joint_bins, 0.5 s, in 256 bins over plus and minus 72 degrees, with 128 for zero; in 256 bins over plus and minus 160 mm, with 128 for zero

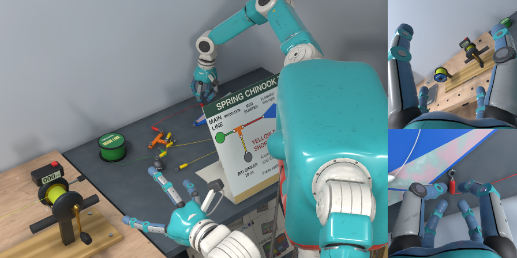R joints 53 97 -96 77 121 -45 2, 330 -679 41, 10 3 -100, 91 -40 8, 26, tips 0 -20 123, 20 0 123, 0 20 123, -20 0 123. L joints 7 56 33 130 -75 56 -102, 394 322 431, 66 -75 -7, -74 -67 5, 126, tips 0 73 123, 73 0 123, 0 -73 123, -73 0 123. Torso joints 526. Base. Camera 278 1261 1258, 4 -82 -57, -100 -3 -3

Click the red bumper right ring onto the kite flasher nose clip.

124 124 128 124 130 131 126 42 128 129 128 126 128 128 128 126 128 130 128 128 128 128 128 128 128 128 128 255 128 128 128 128 128 128 128 128 128 128 128 128 128 128 128 128
